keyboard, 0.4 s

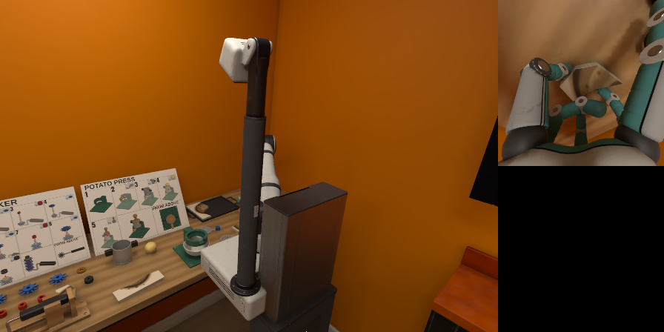R 61 751 1524, 0 100 0, -44 0 90, 60, tips 0 -36 147, 112 -37 129, 24 32 148, -22 31 148, 20 7 93. Base. Camera 767, 2 34 94, 100 -5 0

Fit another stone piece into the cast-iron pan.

> x23 thumb 0 5 0 middle -5 -7 -1 ring 4 -7 -1
